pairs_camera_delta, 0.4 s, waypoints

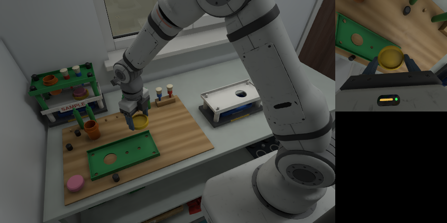R -110 33 769, 5 73 69, 54 -60 59, 73. Base. Camera 674, -5 -72 -69

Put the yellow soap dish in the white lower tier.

position x=+141 y=-53 z=+30 rotation rx=+0.3 ry=+8.4 rz=+7.2 grip=-5 | base forward=+0 left=+0 turn_left=+0.0
